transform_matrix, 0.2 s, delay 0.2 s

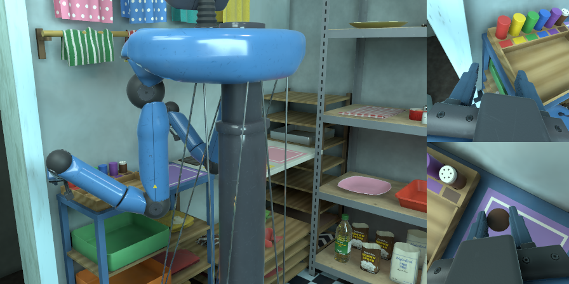R 530 -131 837, 40 30 -87, 60 -80 0, 36. L 404 332 856, 73 -43 -53, -51 -86 0, 60. Base. Camera -889 970 1323, 66 -71 -24, -74 -68 -1
right matrix: 0.696 0.596 0.400 0.530 0.518 -0.803 0.296 -0.131 0.497 0.001 -0.868 0.837; gripper: 0.036
left matrix: 0.457 -0.512 0.727 0.404 -0.274 -0.859 -0.432 0.332 0.846 -0.002 -0.533 0.856; gripper: 0.060
base: 0.000 0.000 0.000

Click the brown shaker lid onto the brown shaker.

right matrix: 0.532 0.789 0.307 0.535 0.682 -0.615 0.396 -0.065 0.501 -0.002 -0.865 0.845; gripper: 0.000
